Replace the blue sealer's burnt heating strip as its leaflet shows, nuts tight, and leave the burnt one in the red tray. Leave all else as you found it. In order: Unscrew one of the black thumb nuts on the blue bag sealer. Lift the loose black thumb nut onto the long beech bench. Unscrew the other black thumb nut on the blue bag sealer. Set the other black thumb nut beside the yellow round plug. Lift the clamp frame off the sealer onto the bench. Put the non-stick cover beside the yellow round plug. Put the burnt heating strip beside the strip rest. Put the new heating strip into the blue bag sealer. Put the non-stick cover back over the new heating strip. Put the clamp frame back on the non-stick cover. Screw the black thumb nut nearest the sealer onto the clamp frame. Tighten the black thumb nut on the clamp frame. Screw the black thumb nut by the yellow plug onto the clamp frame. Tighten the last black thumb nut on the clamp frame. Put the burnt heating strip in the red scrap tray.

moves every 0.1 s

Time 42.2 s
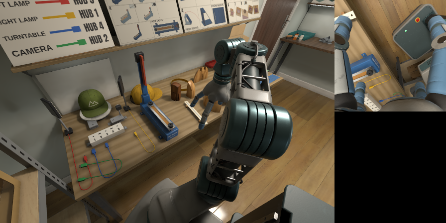C544 R548610362500600500439500421160t500407658i593500658m500593658r407500658e538554294 E448543

hold
hold
Re495500500
Re491500501
Re487500501
Re484500502
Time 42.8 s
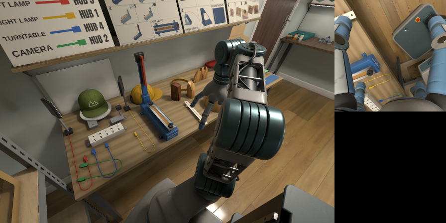C544 R548611362500600500439500421160t500407658i593500658m500593658r407500658e535554294 E448543

Re482500503
Re479500504
Re475500505
Re471500507
Re468500509
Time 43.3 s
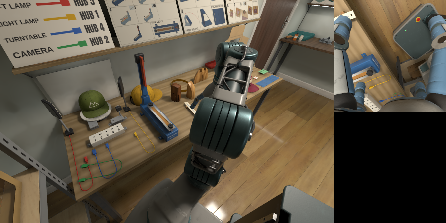C544 R548613362500600500439500421160t500407658i593500658m500593658r407500658e523556296 E448543

Re470500509
Re479498505
hold
Re498496498
hold
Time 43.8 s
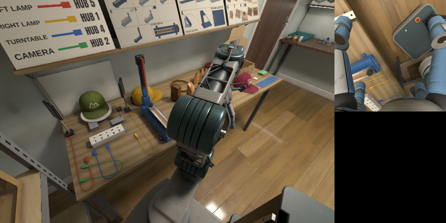C544 R548614362500600500439500421160t500407658i593500658m500593658r407500658e515557298 E448543

Re500494499
hold
Re500493499
hold
Re500494499
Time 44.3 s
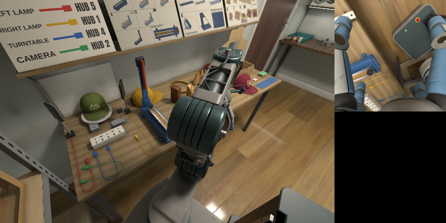C544 R548617362500600500439500421160t500407658i593500658m500593658r407500658e515557298 E448543

hold
Re500494500
hold
Re500494500
hold
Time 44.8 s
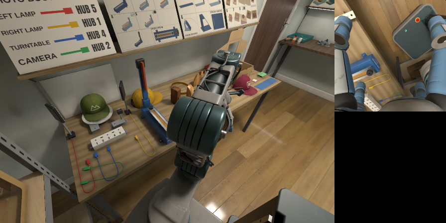C544 R548620362500600500439500421160t500407658i593500658m500593658r407500658e515557298 E448543

Re500495500
hold
Re500496500
hold
hold
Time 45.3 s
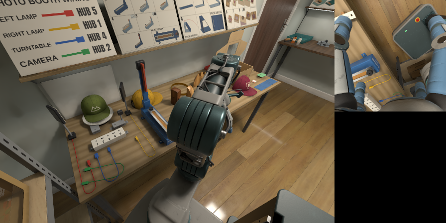C544 R548622362500600500439500421160t500407658i593500658m500593658r407500658e515557298 E448543

Re500497500
hold
hold
hold
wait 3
E500494
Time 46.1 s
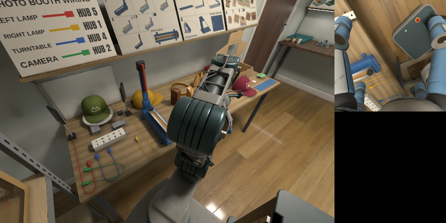C544 R548622362500600500439500421160t500407658i593500658m500593658r407500658e514557298 E448543

E500478
E500462
E500458
hold
hold
